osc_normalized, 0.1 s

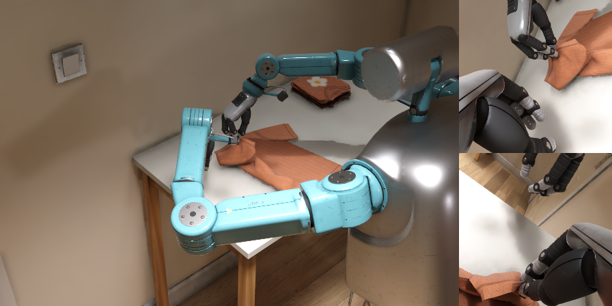R 622 73 91, -1 -1 -100, 23 97 -1, 0, tips 15 38 125, 22 49 125, 4 48 126. L 562 234 122, 0 0 -100, -75 66 0, 23, tips 15 -28 124, 21 -66 125, 4 -66 125. Base. Camera -419 1008 1097, 60 -52 -60, -66 -75 0

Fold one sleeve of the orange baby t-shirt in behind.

[0.004, 0.041, 0.026, -0.011, 0.004, -0.004, 1.00, 0.000, 0.000, 0.000, 0.000, 0.000, 0.000, 0.000, 0.000, 0.000, 0.000, 0.000, 0.000, 0.000, 0.000, 0.000, 0.52, 0.000, 0.000, 0.000, 0.000, 0.000, 0.000, 0.000, 0.000, 0.000, 0.000, 0.000, 0.000]
